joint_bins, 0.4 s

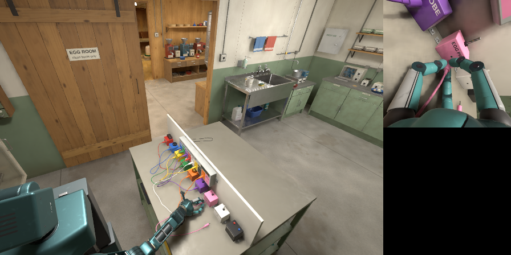R joints -107 26 73 27 -46 46, -108 635 890, 2 95 -30, 87 13 47, 7, tips 0 -9 150, 12 7 151, -11 6 151. Torso joints 647. Base. Camera 420 197 1943, -70 45 -56, 52 85 3

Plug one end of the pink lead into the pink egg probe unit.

130 135 115 134 133 121 34 128 128 129 128 128 128 128 128 128 128 128 128 128
